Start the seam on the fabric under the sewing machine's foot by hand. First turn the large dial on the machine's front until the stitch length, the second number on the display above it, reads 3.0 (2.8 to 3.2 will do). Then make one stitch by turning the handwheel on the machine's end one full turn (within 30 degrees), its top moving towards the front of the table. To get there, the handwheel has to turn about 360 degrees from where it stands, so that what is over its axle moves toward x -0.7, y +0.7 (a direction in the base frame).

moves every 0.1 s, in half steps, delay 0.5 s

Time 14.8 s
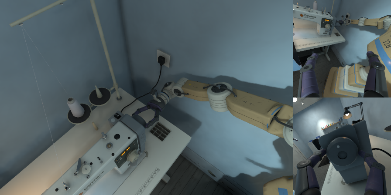C555 R485684349435500424431542559081t500452646i500550647e566648355 L526644196499541591588457520126t500575646i500426647e575613097

R505494496516500519500t500524497i500459489
R505494496530500536500t500525496i500458489
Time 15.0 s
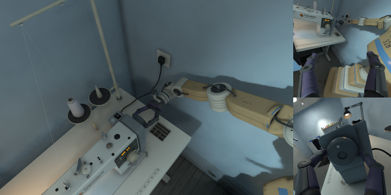C555 R485684349435500424432542559077t500453646i500547647e565648355 L526644196499541591588457521126t500575646i500426647e575613097

R505494496545500553500
R505494496556502566500
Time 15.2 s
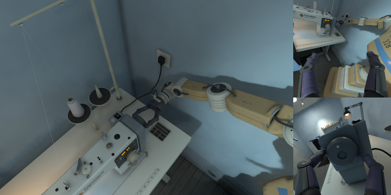C555 R484684349435500424432542559078t500451646i500546647e565648355 L526644196499541591588456521126t500575646i500426647e575613097

R505494496564502576500
R505494496568500581500
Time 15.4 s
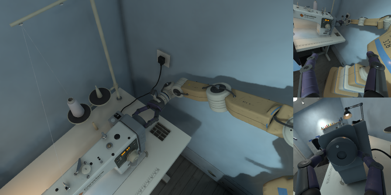C555 R484684349435500424430539560074t500453646i500544646e566648355 L526644196499541591588456521126t500575646i500426647e575613097

R505496496568500581500
R505496496568500581500
